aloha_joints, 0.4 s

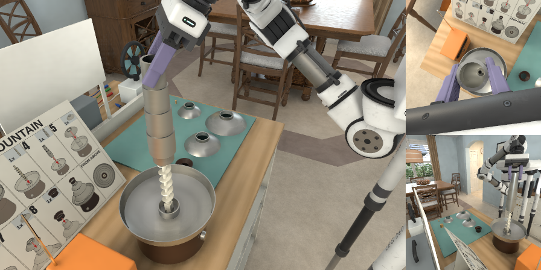R joints 15 119 -54 92 -81 98 47, 623 335 463, 40 36 -84, 66 -75 0, 38. Torso joints 644. Base. Camera 351 648 654, 38 -69 -62, -87 -49 0
[0.258, 2.079, -0.946, 1.614, -1.411, 1.718, 0.816, 0.35, 0.644, 0.000, 0.000, 0.000]

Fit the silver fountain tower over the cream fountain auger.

[0.261, 2.060, -0.950, 1.641, -1.422, 1.712, 0.828, 0.22, 0.644, 0.000, 0.000, 0.000]
